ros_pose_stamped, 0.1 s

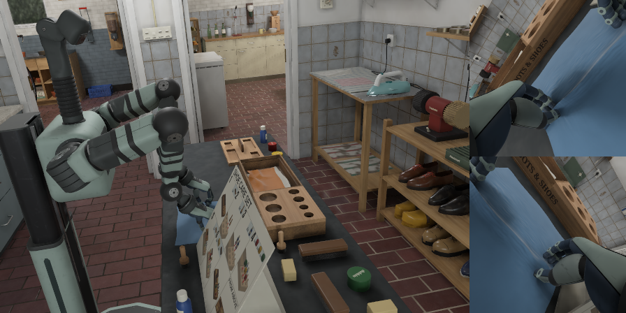R 414 -125 13, 0 0 -100, 100 -2 0, 24, tips 15 31 105, 18 68 105, 3 68 105, -10 68 102. L 423 51 14, 2 0 -100, -100 3 -2, 2, tips 16 -35 104, 18 -51 106, 3 -50 106, -10 -49 102. Base. Camera 359 -1210 728, 14 91 -39, 98 -19 -8
right_pose: {position: {x: 0.4143, y: -0.1250, z: 0.0133}, orientation: {x: -0.714, y: -0.700, z: -0.002, w: 0.001}}
right_gripper: {position: 0.0243}
right_thumb: {thumb_x: 0.0145, thumb_y: 0.0309, thumb_z: 0.1053}
right_index: {index_x: 0.0178, index_y: 0.0677, index_z: 0.1052}
right_middle: {middle_x: 0.0032, middle_y: 0.0678, middle_z: 0.1051}
right_ring: {ring_x: -0.0105, ring_y: 0.0680, ring_z: 0.1019}
left_pose: {position: {x: 0.4225, y: 0.0513, z: 0.0137}, orientation: {x: -0.696, y: 0.718, z: -0.007, w: 0.006}}
left_gripper: {position: 0.0025}
left_thumb: {thumb_x: 0.0155, thumb_y: -0.0354, thumb_z: 0.1035}
left_index: {index_x: 0.0176, index_y: -0.0508, index_z: 0.1057}
left_middle: {middle_x: 0.0034, middle_y: -0.0502, middle_z: 0.1059}
left_ring: {ring_x: -0.0104, ring_y: -0.0487, ring_z: 0.1022}
base: {forward: 0.0000, left: 0.0000, turn_left: 0.000}

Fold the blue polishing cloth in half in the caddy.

right_pose: {position: {x: 0.4162, y: -0.1251, z: 0.0111}, orientation: {x: -0.714, y: -0.700, z: -0.003, w: -0.001}}
right_gripper: {position: 0.0094}
right_thumb: {thumb_x: 0.0154, thumb_y: 0.0361, thumb_z: 0.1039}
right_index: {index_x: 0.0178, index_y: 0.0632, index_z: 0.1053}
right_middle: {middle_x: 0.0033, middle_y: 0.0637, middle_z: 0.1056}
right_ring: {ring_x: -0.0104, ring_y: 0.0636, ring_z: 0.1024}
left_pose: {position: {x: 0.4214, y: 0.0517, z: 0.0115}, orientation: {x: -0.697, y: 0.717, z: -0.004, w: 0.004}}
left_gripper: {position: 0.0000}
left_thumb: {thumb_x: 0.0159, thumb_y: -0.0360, thumb_z: 0.1038}
left_index: {index_x: 0.0174, index_y: -0.0481, index_z: 0.1050}
left_middle: {middle_x: 0.0035, middle_y: -0.0481, middle_z: 0.1054}
left_ring: {ring_x: -0.0108, ring_y: -0.0487, ring_z: 0.1025}
base: {forward: -0.0001, left: 0.0000, turn_left: 0.000}
